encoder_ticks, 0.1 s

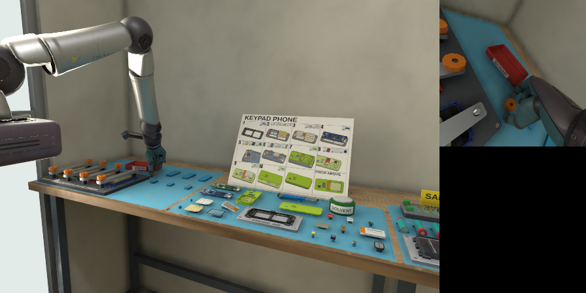R joints 19 70 28 84 -21 1 -25, 649 75 816, 0 0 -100, 86 51 0, 23, tips 15 20 124, 15 74 125, 6 43 74, -10 40 66, -21 40 59. Torso joints 766. Base. Camera -267 -685 1130, 89 43 -17, 44 -90 2
2260,2845,2363,3001,1814,2055,1762,23,15,20,124,15,74,125,6,43,74,-10,40,66,-21,40,59,766,0,0,2048

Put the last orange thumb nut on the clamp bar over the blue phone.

2260,2845,2363,3002,1814,2054,1762,21,15,23,124,15,71,125,6,44,73,-10,40,66,-21,40,59,766,0,0,2048
